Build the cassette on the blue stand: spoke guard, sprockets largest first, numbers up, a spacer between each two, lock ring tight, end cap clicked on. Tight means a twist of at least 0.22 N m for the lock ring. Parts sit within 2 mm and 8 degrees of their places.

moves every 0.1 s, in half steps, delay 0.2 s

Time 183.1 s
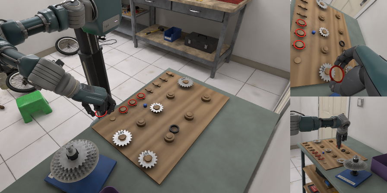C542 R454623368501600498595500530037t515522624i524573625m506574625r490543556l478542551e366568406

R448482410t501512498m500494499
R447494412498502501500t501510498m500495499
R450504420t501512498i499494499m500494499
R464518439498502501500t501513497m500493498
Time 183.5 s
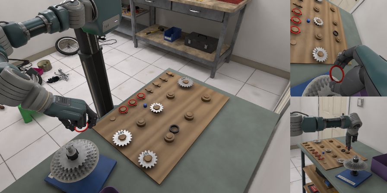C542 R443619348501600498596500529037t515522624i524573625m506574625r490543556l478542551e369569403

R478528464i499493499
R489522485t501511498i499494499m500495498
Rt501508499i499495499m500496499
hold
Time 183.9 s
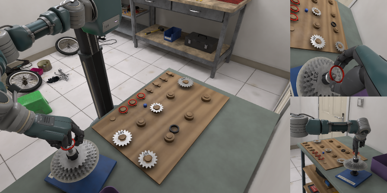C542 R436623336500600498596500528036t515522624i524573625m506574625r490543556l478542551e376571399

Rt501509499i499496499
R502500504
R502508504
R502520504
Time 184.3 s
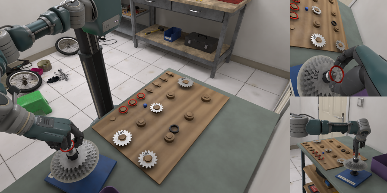C542 R436624336500600497596501528037t515521624i524572625m506574625r490543556l478542551e376572399

R502524504
R500524504
R500514504
hold
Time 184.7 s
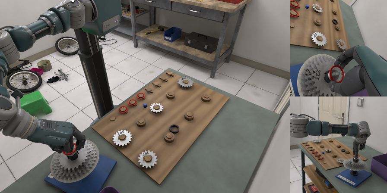C542 R436628336500600497596501528037t515521624i523573625m506574625r490543556l478542551e376572399

hold
hold
hold
R499496503
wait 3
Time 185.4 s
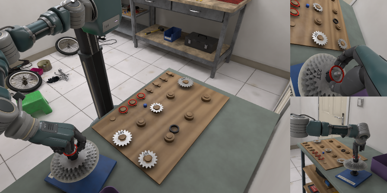C542 R436629336500600497596501528037t515521624i523573625m506574625r490543556l478542551e376572399

R500500504
R500506504
R500510504
R499510503
R499508503
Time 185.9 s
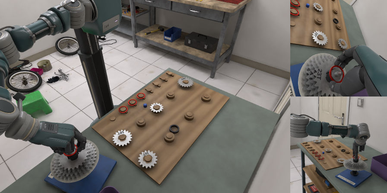C542 R436630336500600497596501528037t515521624i523573625m506574625r490543556l478542551e376572399

R499508503
R500508504
R500510504
R500510504
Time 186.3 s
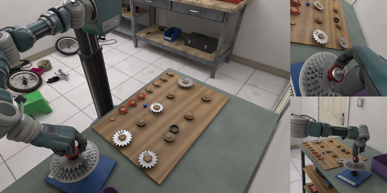C542 R436632336500600497596501528037t515521624i523573625m506574625r490543556l478542551e377573399

R499510503
R499506503
hold
hold
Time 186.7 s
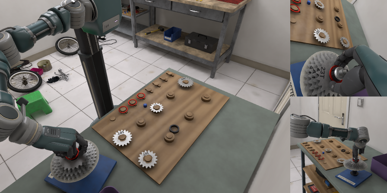C542 R436635336500600497596501528037t515521624i523573625m506574625r490543556l478542551e377573399

Rt501507499i500497500m500497499
Rt500502500i500499500m500499500
Rt500499500i500501500m500501500
Rt500499500i500501500m500501500
Rt500498500i500502500m500502500
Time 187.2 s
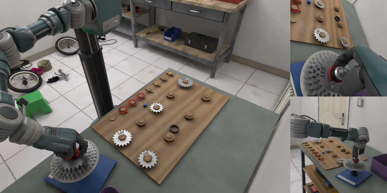C542 R436635336500600497596501528038t515521624i524573625m506574625r490543556l478542551e377573399

Rt500497500i500502500m500502500
Rt500494500i500505500m500505500r500499501l500499501
Rt500493500i500504500m500503500r500500503l500500503
Rt500494500r500499504l500499503
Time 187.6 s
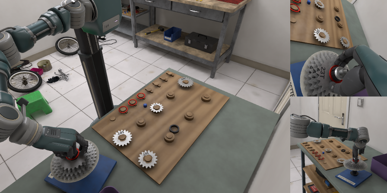C542 R436635336500600497596501528041t515520624i524575626m506576625r490543556l478542551e377573399

Rr500498507l501498506
Rt501500500l501499503
Rt500502500r500499505l500500503
Rr500500502l500500502
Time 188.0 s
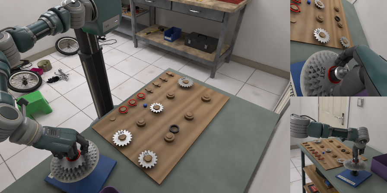C542 R436635336500600497596501528052t515512624i524579625m506580625r490541561l478540555e377573399

Rr500500502l500499503
Rl500500501
R502494504t500498500i500503500m500503500l501500501
R500472504t500491500i500509500m500508500
R504444509t500486500i500514500m500513500
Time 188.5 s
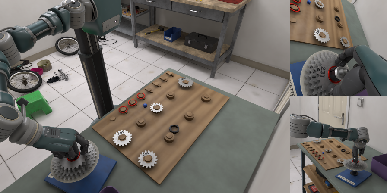C542 R436635336500600497596501528051t515514624i524579625m506580625r490540566l478539559e377573399

R517426525500502500500t500483500i500516500m500516500
R535426545t500483499i500513500m500517500
R555450564502502499500m500512500
R568480578502502499500i500506499
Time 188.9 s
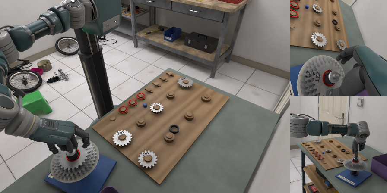C542 R437627337500600497596501528073t515503625i524591626m506590625r490540566l479539560e375571400

R576502584500502500500
R576508585500504500500
R576514584502504499500
R574518584502504499500
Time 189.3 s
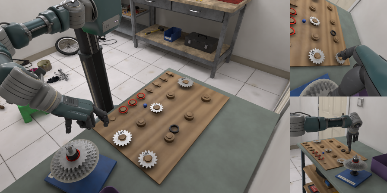C542 R449619350500600498597500526096t515489623i524604625m506605626r490540566l479539560e372570402

R574522584
R573522583499504498500
R575524582501504497500
R575524582502504499500
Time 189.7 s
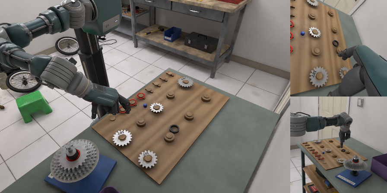C542 R467623370500600498597500523096t515489623i524605625m506605626r490540566l479539560e373570401

R573526583500504500500
R573524583500504500500
R573524583502504499500e555518476
R575526582502504499500e562518477
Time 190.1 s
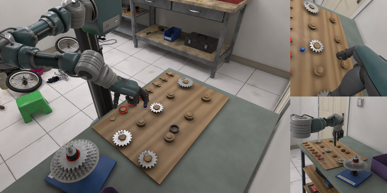C542 R483629386501600498598500521096t515489623i524605625m506605626r490540566l479539560e380574397

R574524580499504498500e567520479
R573526583500504500500
R573524583500506500500
R573526583
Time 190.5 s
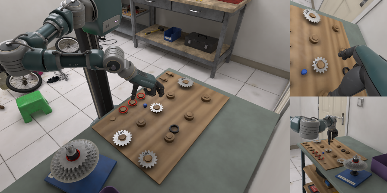C542 R498634403501600499598499518096t515489623i524605625m506605626r490540566l479539560e393579392

R573526583501504497500
R573524583501504497500
R573524583500504500500e596534507
R575524582500504500500e599530512
